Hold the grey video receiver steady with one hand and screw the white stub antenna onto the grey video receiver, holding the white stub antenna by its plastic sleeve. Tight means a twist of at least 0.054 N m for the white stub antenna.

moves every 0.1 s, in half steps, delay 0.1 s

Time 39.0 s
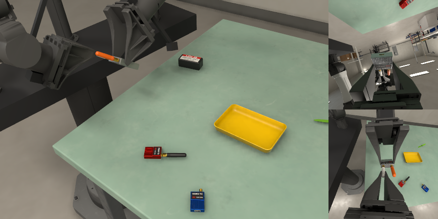C541 R459584401561565545563495423008 L468592403441534427571478433045

R503492500513516507500
hold
hold
R503492500498500496512
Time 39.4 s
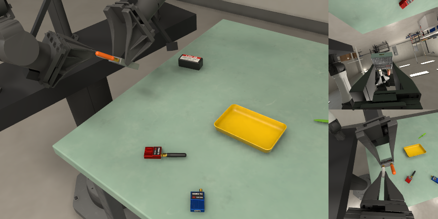C541 R459584401561565545555507416008 L468592403441534427571478433045

hold
hold
hold
R501492501484484485500
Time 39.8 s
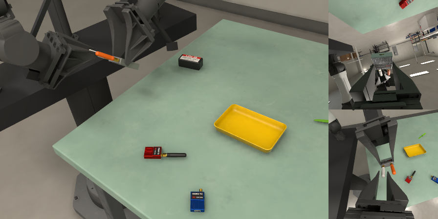C541 R459584401561565545555507416020 L468592403441534427571478433045

R501492501458456466500
R503492503433430449500
R503496500421418441500
R500500500418414438500
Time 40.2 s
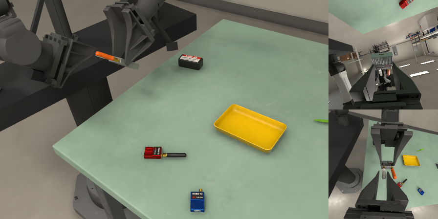C541 R458583402562565545573474437020 L468592403441534427571478433045

R497502497418414438500
R499504499417412440500
R500504500416410438500
R500504500416410438500
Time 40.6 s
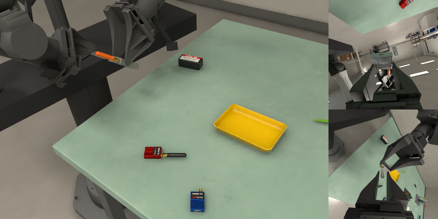C541 R458583402562564545568427510020 L468592403441534427571478433045

R500506497417412440500
R501506496416412441500
R501508496414412440500
R503506494414412440500
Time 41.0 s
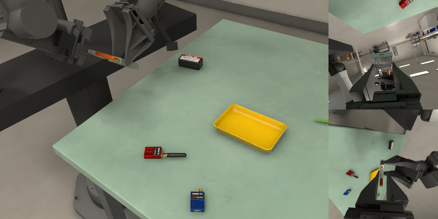C541 R457584402562564546518432571020 L468592403441534427571478433045

R503498494414414437500
R501490496413414435500
R501490499413412435500
R501494499414412437500
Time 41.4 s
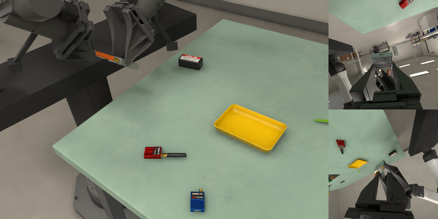C541 R458584401562564545457480588020 L468592403441534427571478433045

R501500499416412438500
R501500499414412437500
R501498499413412438500
R501494499420420442500
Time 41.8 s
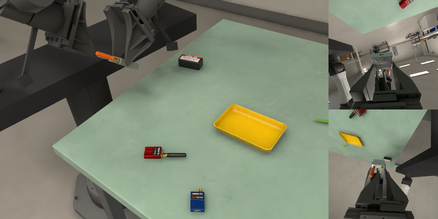C541 R458584400562564546423539550020 L468592403441534427571478433045

R501494499436436454500
R500496500456458468488
R500498500475478483500
hold
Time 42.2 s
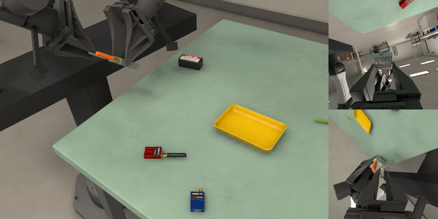C541 R459584400562564545425565511009 L468592403441534427571479433045

hold
R496500499512514508497
R496502499535540527500
R494502497561566546500
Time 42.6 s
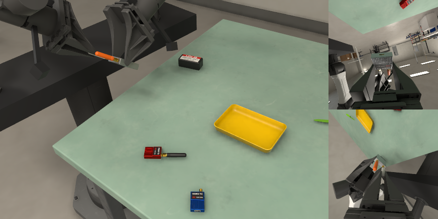C541 R459584401562564545423561520008 L468592403441534427571479432045

R494502497580584561500
R497500500588592567500
R499500504590596570500
R499500504592596569500
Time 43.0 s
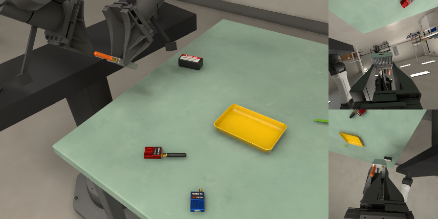C541 R458584400562564545432517571008 L468592403440534427570479432045

R500500506593596567500
R502498507593594567500
R502496507595596569500
R502494507596596567500
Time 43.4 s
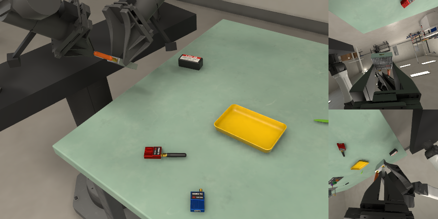C541 R457584401562565543496447585008 L468592404440534427570479432045

R505494507596596567500
R505492507596596567500
R505492507597596566500
R505492507597596566500
